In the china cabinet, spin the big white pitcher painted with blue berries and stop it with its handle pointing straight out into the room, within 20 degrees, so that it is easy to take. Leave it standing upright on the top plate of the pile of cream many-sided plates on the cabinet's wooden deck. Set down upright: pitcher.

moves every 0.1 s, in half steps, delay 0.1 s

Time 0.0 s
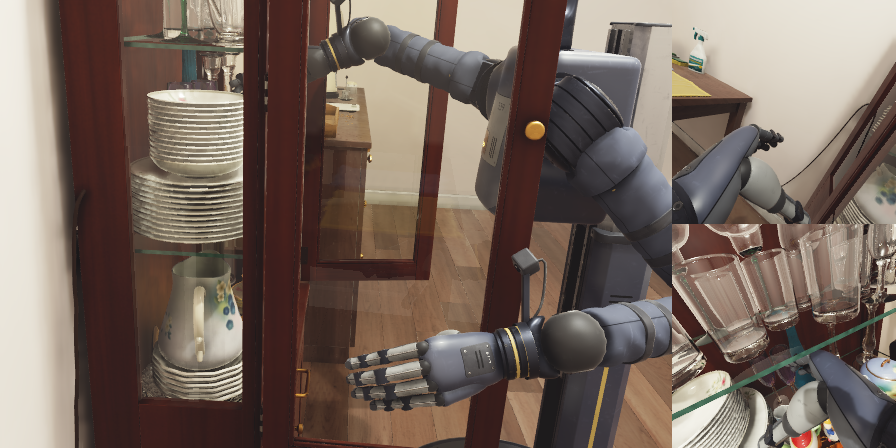C518 R467534534444559441424493565096t515488623i521606624m504606625r487607622l472604602e518513624 L520602423428545552565520573096t515512623i521394624m504394625r487393622l472396602e640590455

hold
R502502496496500498500
R508504490492498494500
R516508478482496488500
R526512466470496480500
R534516456458496472500
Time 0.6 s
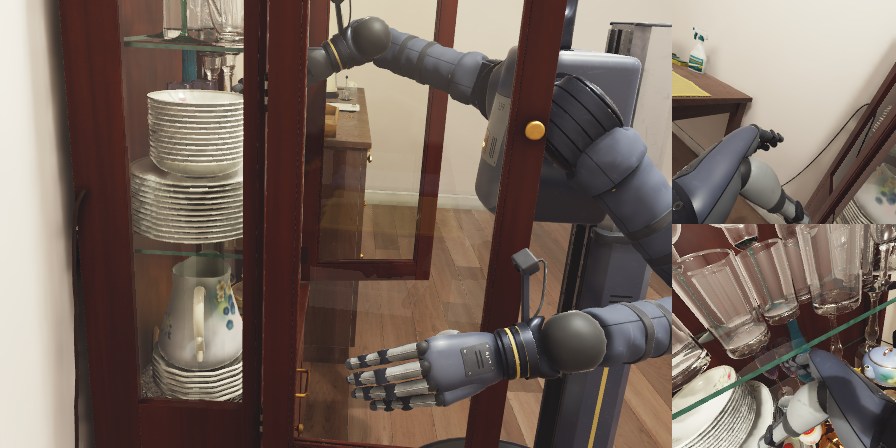C518 R470536530449556435423504564096t515488623i521606624m504606625r487607622l472604602e517515624 L520602423428545552565520573096t515512623i521394624m504394625r487393622l472396602e640590455

R538516448452496466500
R540516448450498464500
R540512450450498462500
R540510452450498460500
R538508454450500460500
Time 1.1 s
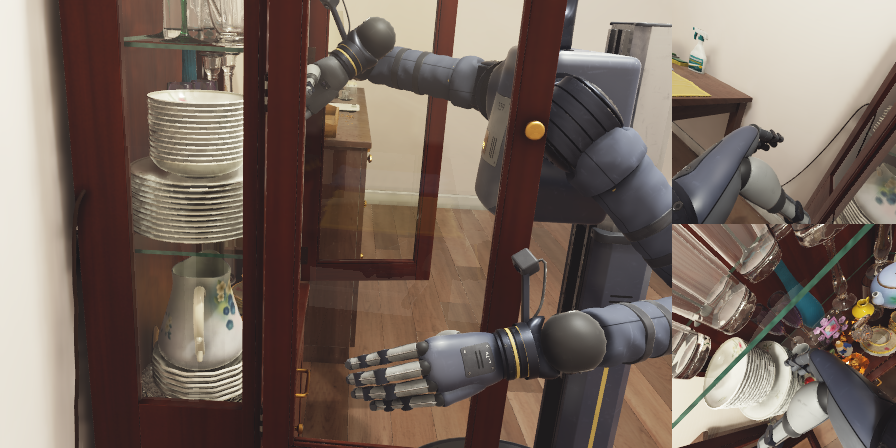C518 R480539516465535413431554549096t515488623i521606624m504606625r487607622l472604602e514525622 L520602423428545552565520573096t515512623i521394624m504394625r487393622l472396602e640590455

R536508458452502460500
R534506460452502458500e496550494
R532504464452502458500e500550496
R528502466454502458500
R526502470454502458500
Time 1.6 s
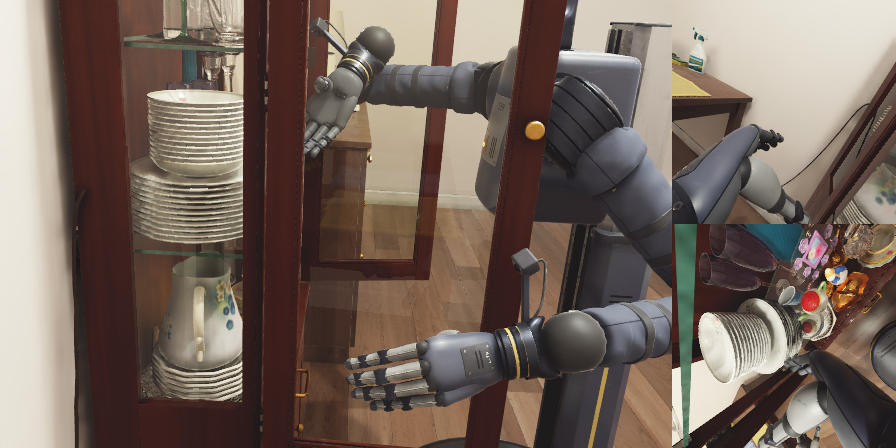C518 R489539504471505405460590517096t515488623i521606624m504606625r487607622l472604602e512538619 L520602423428545552565520573096t515512623i521394624m504394625r487393622l472396602e640590455

R524502472456504456500
R522500474456504454500
R520500476456502454500
R518502480456502454500
R516502482458502454500
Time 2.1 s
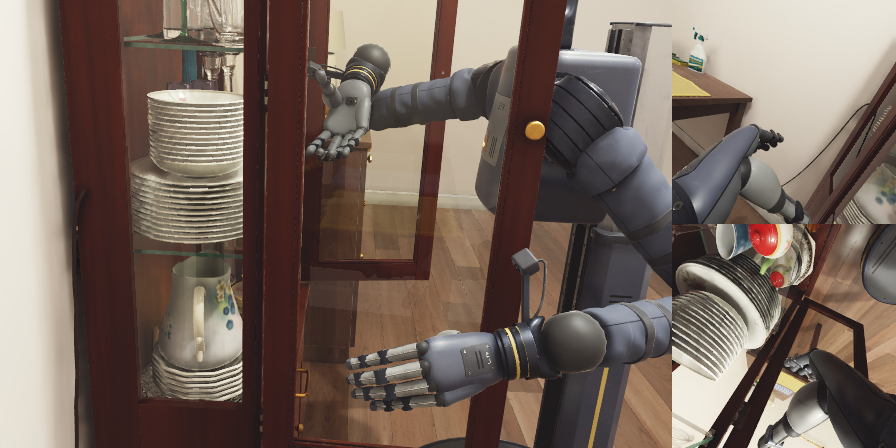C518 R495538497464479409500597477096t515488623i521606624m504606625r487607622l472604602e514555616 L520602423428545552565520573096t515512623i521394624m504394625r487393622l472396602e640590455

R514500484458502454500
R510502486458502454500e528568486
R510504490458502454500
R510502492458502454500
R508504494460500452500
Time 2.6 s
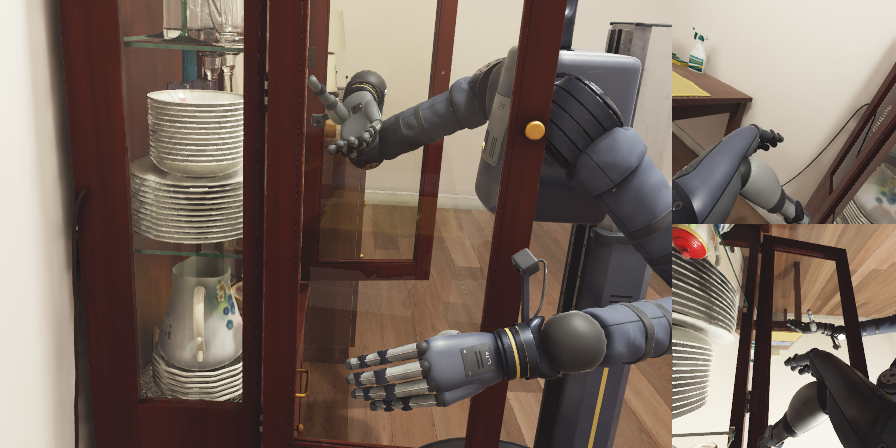C518 R497538494449464422537573442096t515488623i521606624m504606625r487607622l472604602e520574612 L520602423428545552565520573096t515512623i521394624m504394625r487393622l472396602e640590455

R506504496460498452500
R506506498458498452500
R506506500458498454500e556564476
R504506502458496454500
R504506504458496454500
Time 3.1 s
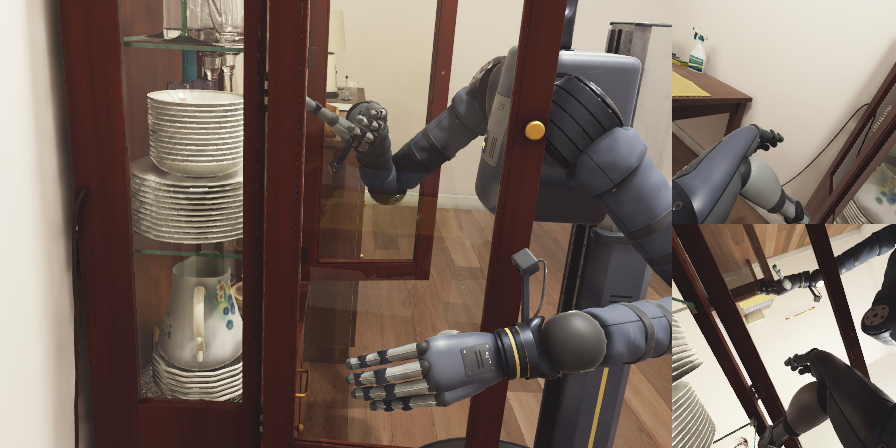C518 R498539494434462436560524424096t515488623i521606624m504606625r487607622l472604602e534593606 L520602423428545552565520573096t515512623i521394624m504394625r487393622l472396602e640590455

R502508506458496452500
R502508506458494454500
R502510508458494454500e548530490
R502510510456494456500e540520500
R502510512456492456500
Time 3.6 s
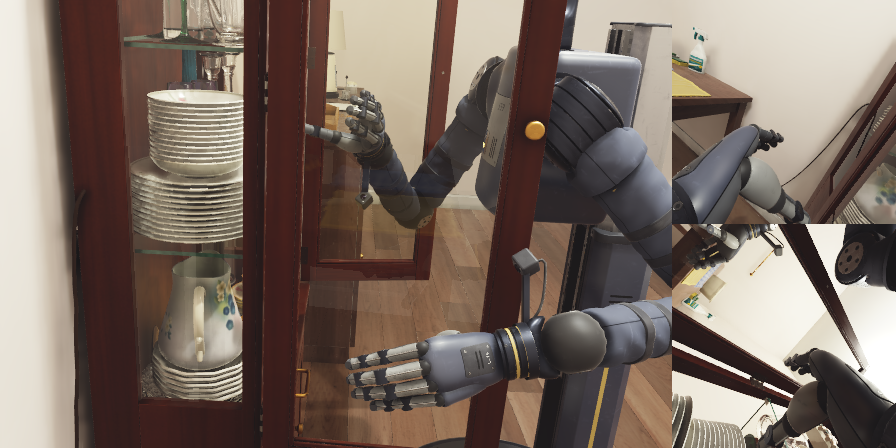C518 R499542496422470446562467429096t515488623i521606624m504606625r487607622l472604602e549605600 L520602423428545552565520573096t515512623i521394624m504394625r487393622l472396602e640590455

R500512512456492456500
R496512516456492456500
R496512518454492458500
R498512518454492458500
R500512518454492460500
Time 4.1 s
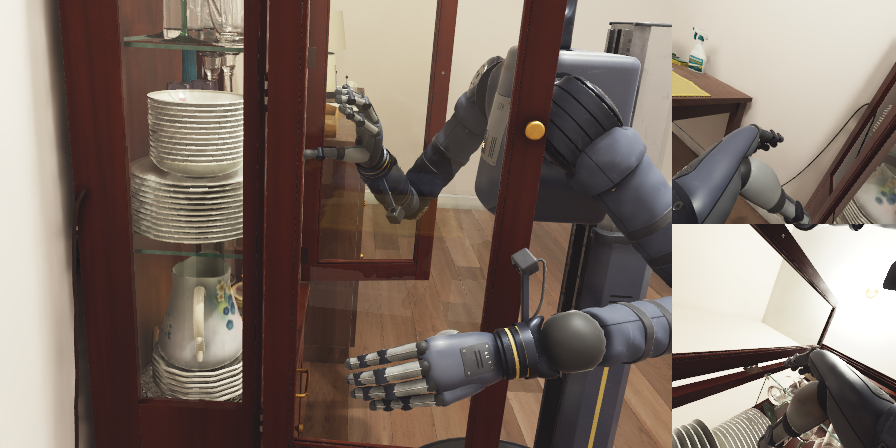C518 R498546500416481450543420458096t515488623i521606624m504606625r487607622l472604602e547602608 L520602424428545552565520573096t515512623i521394624m504394625r487393622l472396602e640590455

R498514520452492460500
R496516520450492460500
R494516522450494460500
R494518522452494462500
R494522522450494464500
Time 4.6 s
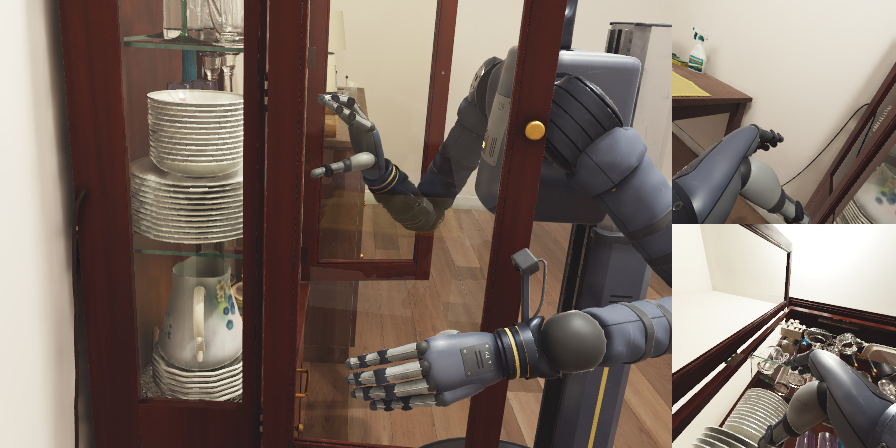C518 R497550505414490450511401502096t515488623i521606624m504606625r487607622l472604602e556607602 L520602423428545552565520573096t515512623i521394624m504394625r487393622l472396602e640590455

R494522522448494464500
R494524522448496464500
R494526524448498464500
R496528522448498466500
R496530522448498466500
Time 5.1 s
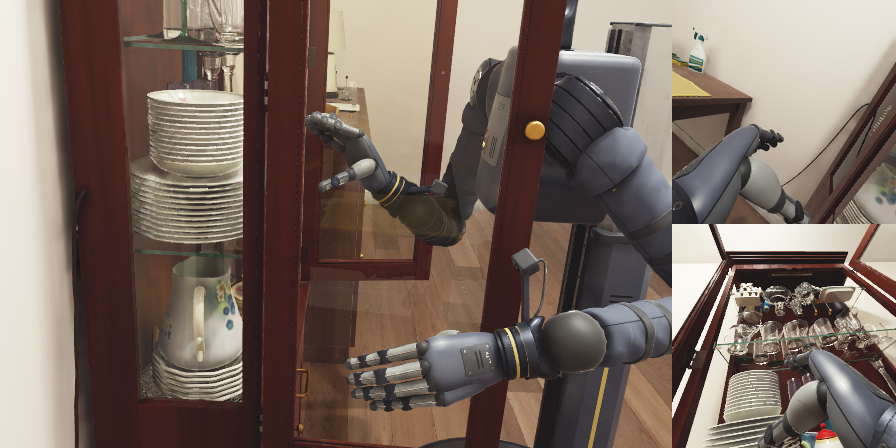C518 R496557512414493450479415548096t515488623i521606624m504606625r487607622l472604602e567613594 L520602423428545552565520573096t515512623i521394624m504394625r487393622l472396602e640590455

R496534522446500468500
R498534520446500468500
R500536518446502468500
R500536518446504468500
R500538516450506472500
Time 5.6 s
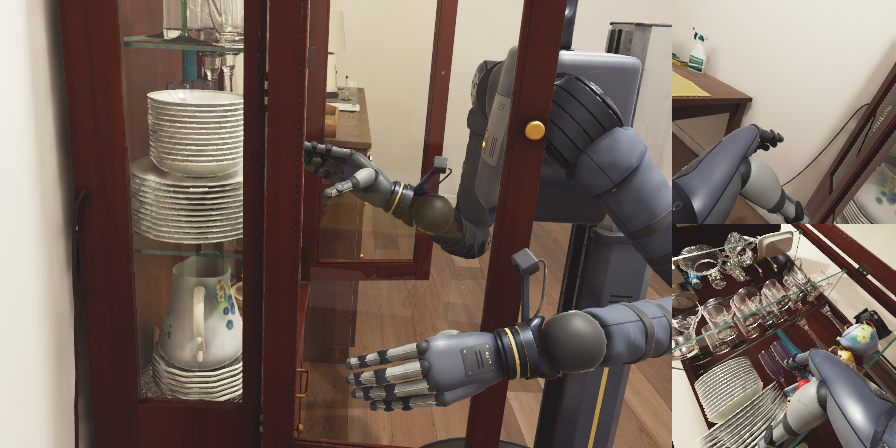C518 R495566517412494453460458581096t515488623i521606624m504606625r487607622l472604602e579615584 L520602423428545552565520573096t515512623i521394624m504394625r487393622l472396602e640590455

R502534512454506476500
R502526508464504480500
R502516506476502486500
R502508504488502494500
hold
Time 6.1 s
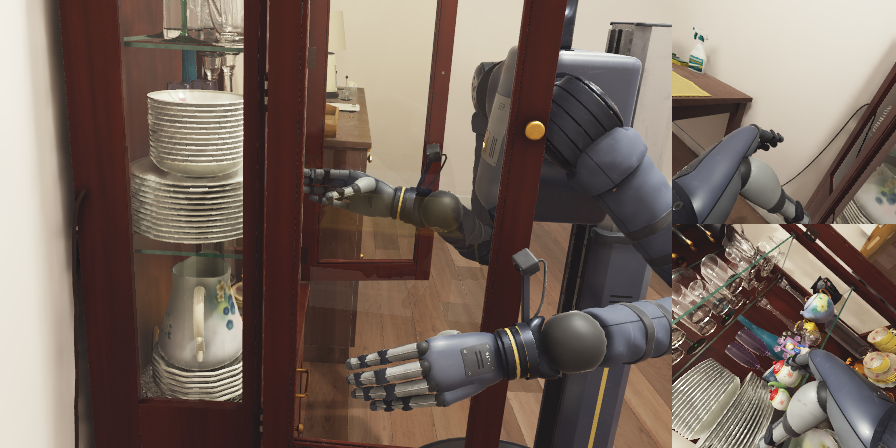C518 R495573520409495458458494591096t515488623i521606624m504606625r487607622l472604602e588615575 L520602423428545552565520573096t515512623i521394624m504394625r487393622l472396602e640590455

hold
hold
R500504500 L500504500
R500514500e500514498 L500512500e500514500
R500526500e500528498 L500526500e500528500
R500538500e500540498 L500538500e500538500
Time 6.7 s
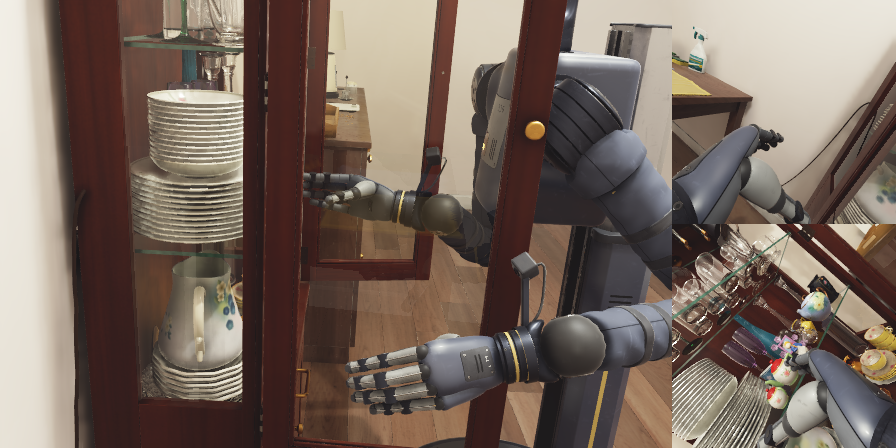C518 R495575520409495459459495591096t515488623i521606624m504606625r487607622l472604602e589616575 L520604423428545552565520573096t515512623i521394624m504394625r487393622l472396602e640591455

R500546500e502542502 L500548500e500542502
R500554500e502544504 L500554500e498546504
R500548500e500542502 L500548500e498546502
R500544500e500542500 L500542500e500542500
R500540500e500542500 L500540500e500542500
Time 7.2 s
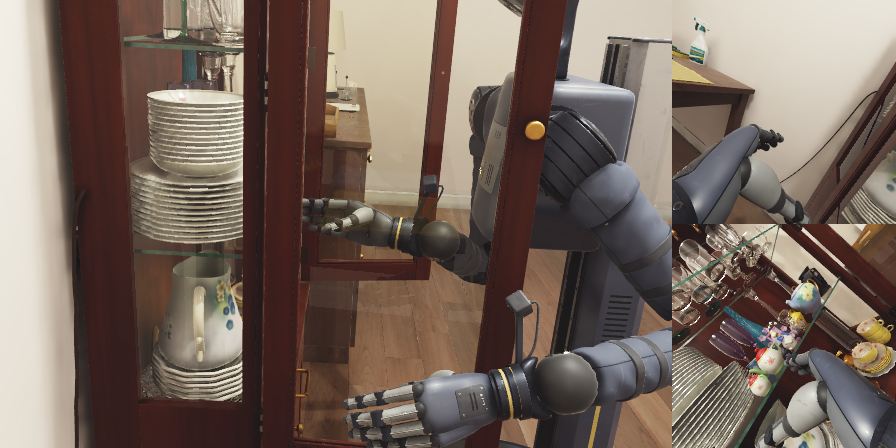C518 R495588520409494459459494591096t515488623i521606624m504606625r487607622l472604602e589627575 L520616423428545552565520573096t515512623i521394624m504394625r487393622l472396602e640603455

R500542500e500542500 L500542500e500542500
R500542500e500542500 L500542500e500542500
R500542500e500542500 L500540500e500542500
R500540500e500542498 L500540500e500542500
R500540500e500542500 L500540500e500542500
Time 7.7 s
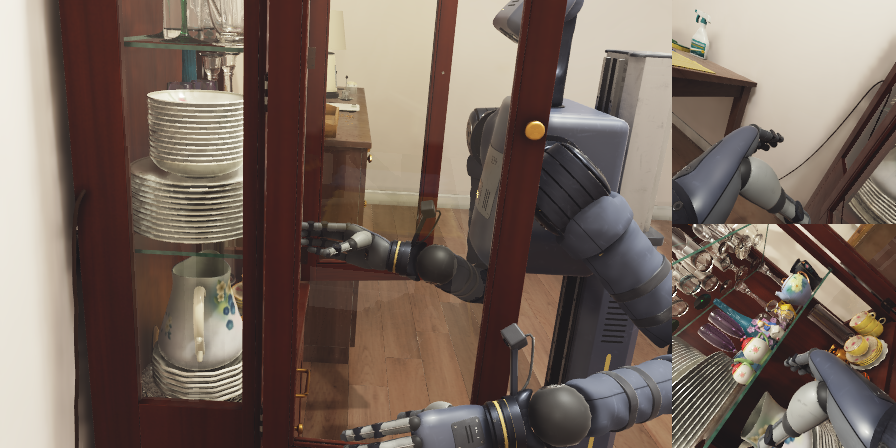C518 R495599520409494459459494591096t515488623i521606624m504606625r487607622l472604602e589638575 L520628423428545552565520573096t515512623i521394624m504394625r487393622l472396602e640614455

R500540500e500542500 L500540500e502540500
R500540500e500542500 L500540500e502540500
R500540500e500542500 L500540500e502540498
R500534500e500542496 L500536500e502540498
R500524500e498538494 L500524500e504534496
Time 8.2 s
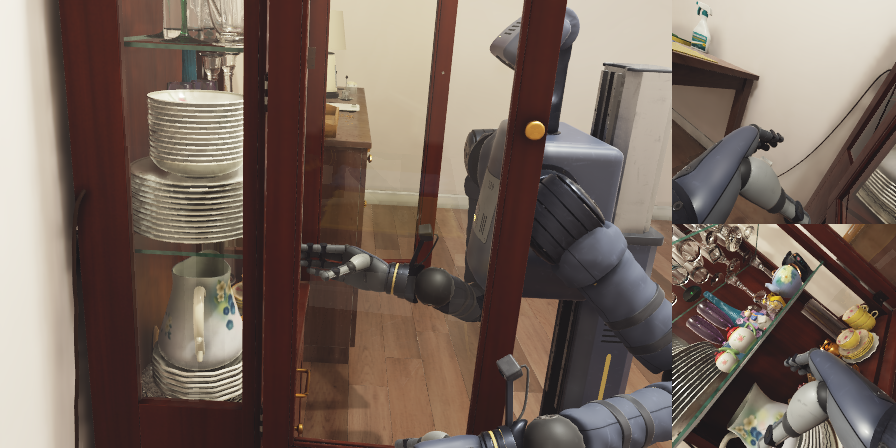C518 R495610520409494459459494591096t515488623i521606624m504606625r487607622l472604602e589650575 L520638423427545552565520573096t515512623i521394624m504394625r487393622l472396602e640625455

L500510500e502518496
Le502504498
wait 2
Rt500499500i500501500
Rt500494498i500507497m500504498r500502499
Rt500486493i500514492m500512493r500508496l500504497
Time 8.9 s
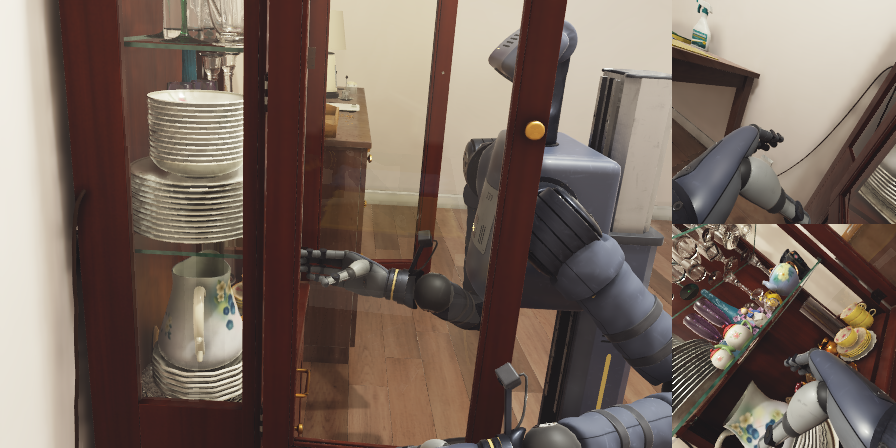C518 R495612520409494459459494591096t515488623i521606624m504606625r487607622l472604602e589654574 L520640423428545552565520573096t515512623i521394624m504394625r487393622l472396602e640629454

Rt500481488i500519488m500515490r500516490l499511492
R500502500t500483488i500518487m500515489r500517488l499515488
Rt499489490i500512490m500511491l498515486
Rt500495494i500506493m500509493r500508493
Rr500506495
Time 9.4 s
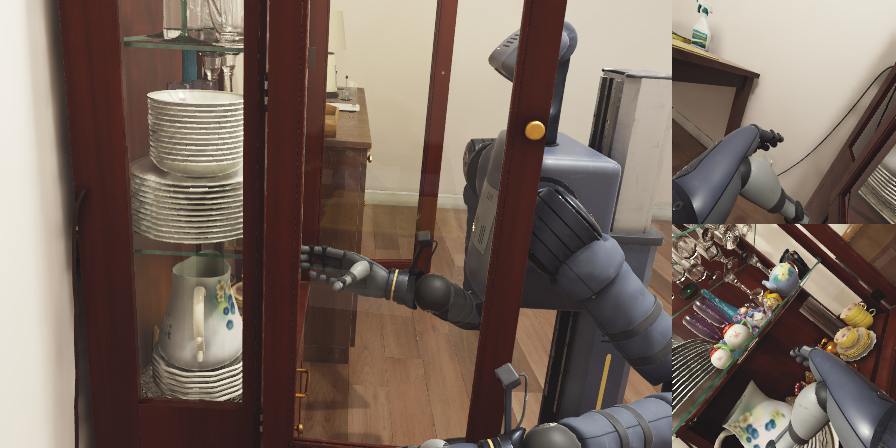C518 R495612520409494459459494591096t515465609i521628610m504625612r487625609l471618591e589654574 L520640423428545552565520573096t515512623i521394624m504394625r487393622l472396602e640629454

Rl499504496
R494500498e488500502
R480502494l499504495e464500506
R460504484498498502500e440500502
R436506474e412496502
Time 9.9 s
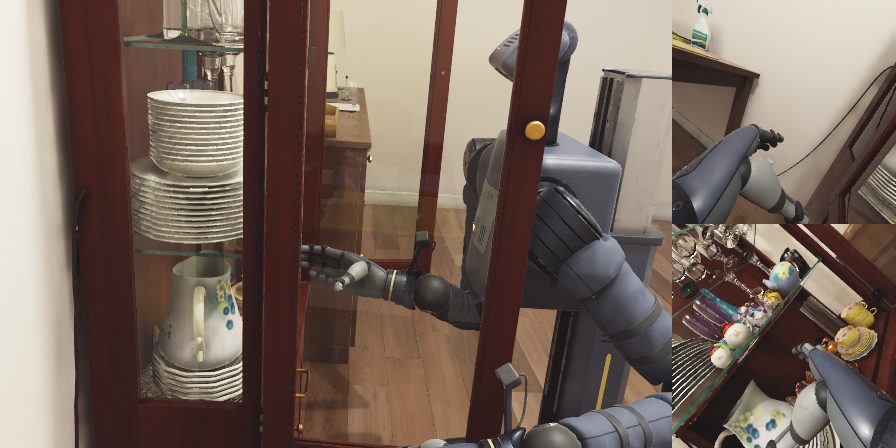C518 R494612519409494459459495591096t515464606i521629607m504630608r487631605l470624585e585654575 L520640423428545552565520573096t515512623i521394624m504394625r487393622l472396602e640629454

R420506468498498504500e394488498
R414504464498496506500e392480496
R416504462498496504500e392472496
R418502460e388460494
R422502462e392452492
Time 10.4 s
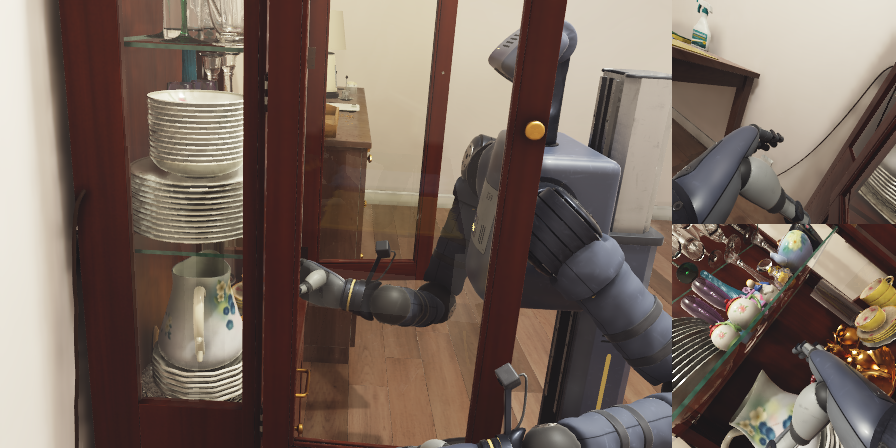C518 R474613511411490456457495590096t515464606i521630607m504630608r487631605l469625583e559650574 L520641423428545552565520573096t515512623i521394624m504394625r487393622l472396602e640629454

R428500466e406450490
R438500470e424452488
R448500474e440458486
R456500478e452464488
R464500480e458466488
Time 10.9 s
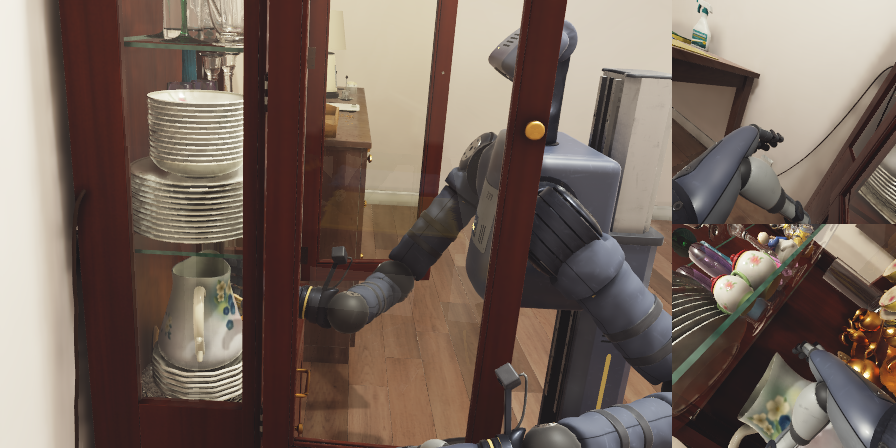C518 R455614502411489456457495590096t515464606i521630607m504630608r487631605l469625583e536638572 L520641423428545552565520573096t515512623i521394624m504394625r487393622l472396602e640629455

R472500486e470472490
R480500490e488486490
R488500494e498498492
R496500498500500500500
hold
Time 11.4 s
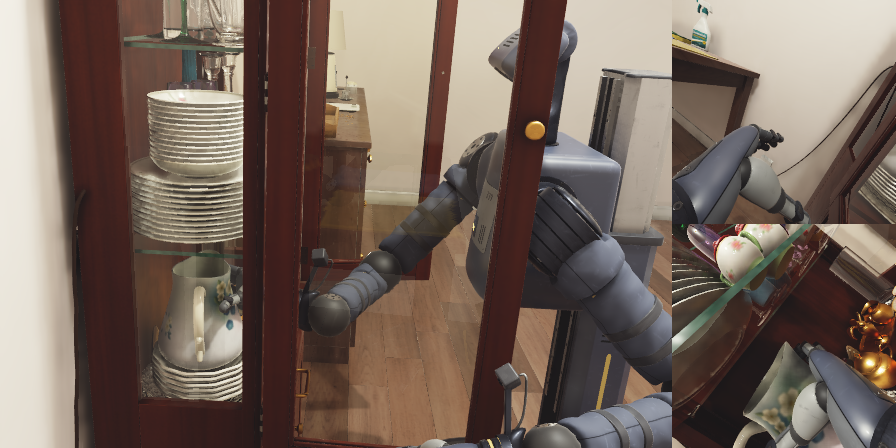C518 R448614499411490456456495590096t515464606i521630607m504630608r487631605l469625583e530633569 L520641423428545552565520573096t515512623i521394624m504394625r487393622l472396602e640629455

hold
hold
Rt505505508i502495506m500495507r498495506l496493508
Rt507514513m500492507r499489508l498493508
Rt499525514i501485508m499487506r499485508l494499501
Rt493523509i501485508m499486506r498484507l495503496
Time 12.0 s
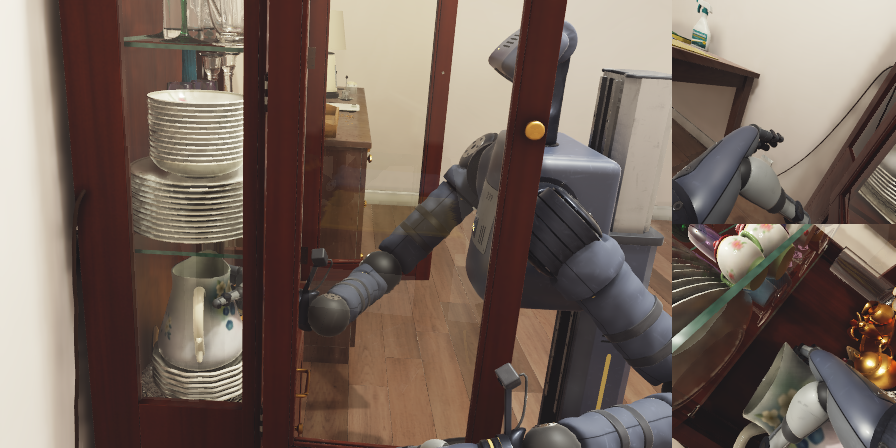C518 R448614499411490456457495590096t520474617i523625612m504624615r486623611l467620589e530633569 L520640423428545552565520573096t515512623i521394624m504394625r487393622l472396602e640629454

Rt493532507i501484506m499488505r498484506
Rt493531505i501485505m500489505r499484504l502495506
Rt496533504i502484505m500489504r500484504l504497504
Rt504532503i503484505m500488504r500484503l504496504
Rt505529503i504484504m500488503r499484503l502489510
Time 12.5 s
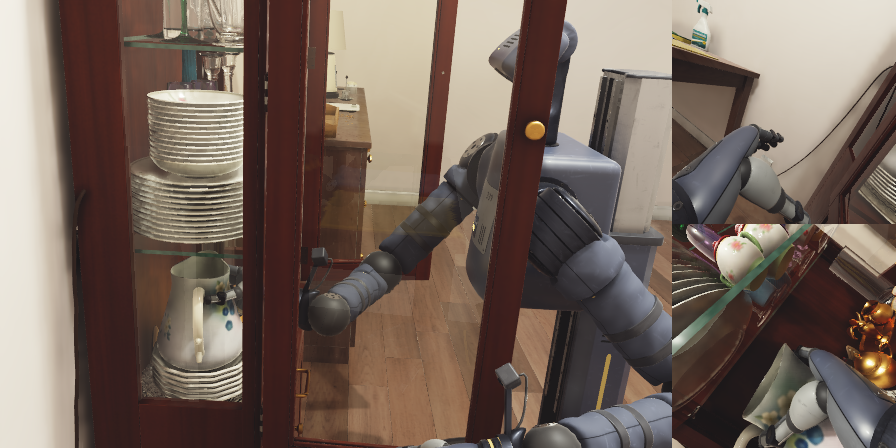C518 R448613499411490456456495590096t516492623i523612617m503607622r484609616l464621588e530633569 L520640423428545552565520573096t515512623i521394624m504394625r487393622l472396602e640629454

Rt502530503i503485504m500487502r499483503l498489510
Rt495533503m500488501r498483502l497493506
Rt487537503i503491503m500491501r498483502l497497502
Rt485539502i503493502r498483502l499498501
Rt487537503
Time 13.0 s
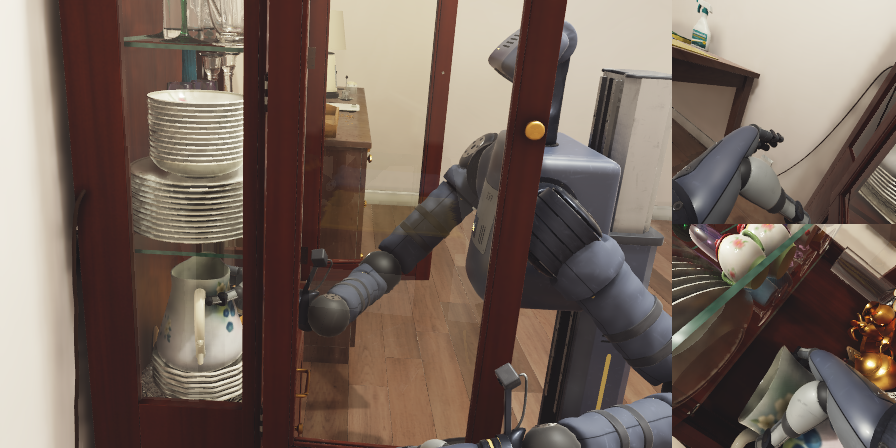C518 R448614499411490456456494590096t517487622i524605620m503600625r484603619l464614595e530633569 L520641423428545552565520573096t515512623i521394624m504394625r487393622l472396602e640629454

R500496500498500502500m500493500
R500488500496500506500e510506492
R498484500496496508500e516512496
R498482502496490508500e518516508
R498486506496480506500e512516528 L502500502
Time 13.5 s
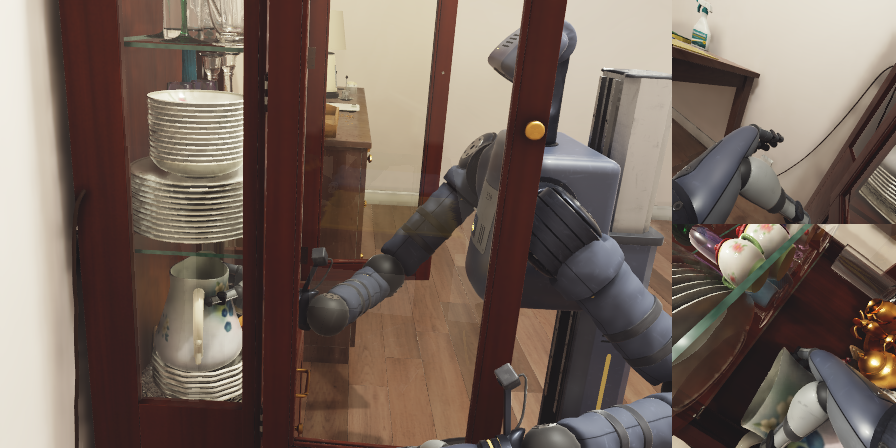C518 R448612498412487454455494589096t511486622i524604620m502599625r482603619l463614595e531634568 L520641423428545552565520573096t515512623i521394624m504394625r487393622l472396602e640629454

R498492506498470504500e508512548
R496494506500466500500e506510558
R496492506500464500500
R496494506498464500500e506506554
R494496506498464502500e510504550
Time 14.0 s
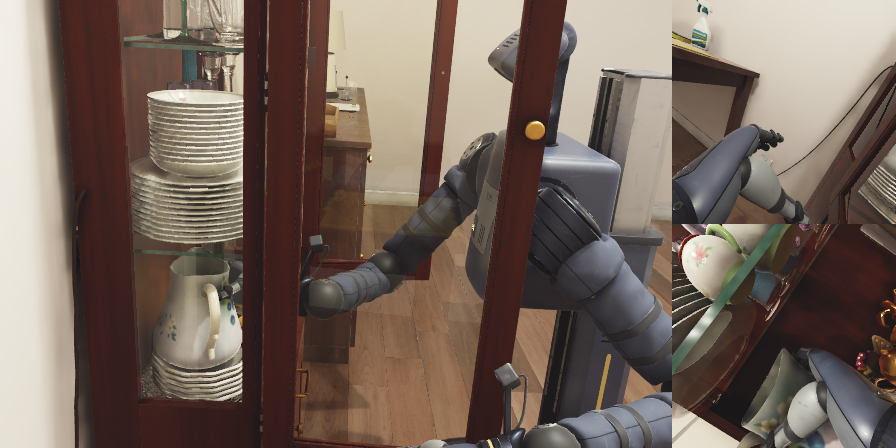C518 R447611499429485432431495573096t510486622i525604620m502599625r482603619l463615595e534637580 L520641423428545552565520573096t515512623i521394624m504394625r487393622l472396602e640629455

R496498506500464502500e508502546
R496496506500464500500e502498544
R494496504500464500500e500496540
R494496504500464500500
R494496504500464500500
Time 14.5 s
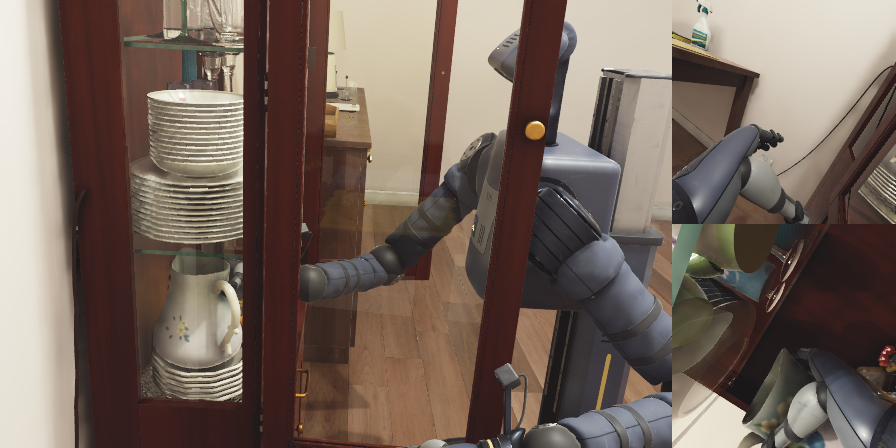C518 R447611499455485412411494546096t510486622i525604620m502599625r482603619l463615595e535637592 L520641424428545552565520573096t515512623i521394624m504394625r487393622l472396602e640629455

R494496504500464500500
R494496502500464500500
R496498500500464500500
R496496500500464500500
R496496500500464500500
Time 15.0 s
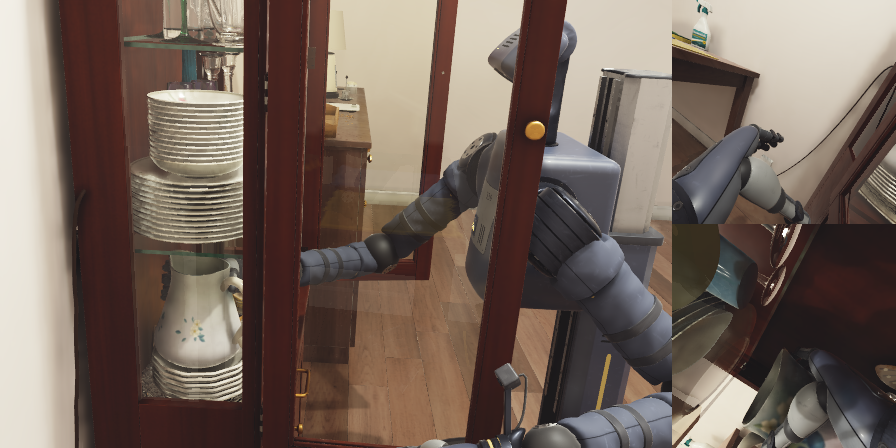C518 R446611499487485402401495514096t510486622i525604620m502599625r482603619l463615595e532633599 L520641423428545552565520573096t515512623i521394624m504394625r487393622l472396602e640629455

R494498502500464500500e470466508
R494498500500464500500
R494496500500464500500e458454500
R496496498500464500500e456450494
R496498498500468500500
